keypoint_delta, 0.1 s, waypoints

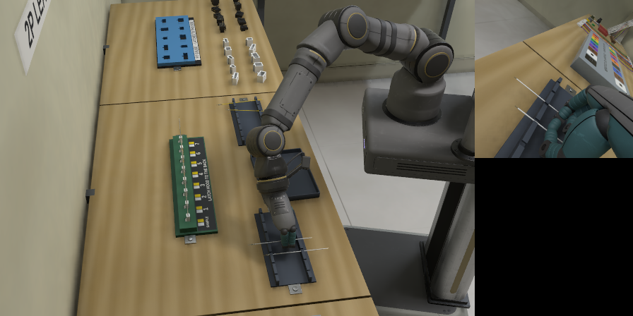R 105 835 755, 14 99 2, 10 0 -100, 0, tips 15 34 90, 16 43 91, 5 37 59. Base. Camera 1647, 0 63 78, 100 0 0

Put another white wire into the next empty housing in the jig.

R500492500499500505500500496t500503498i500497499m500500497 B500500500
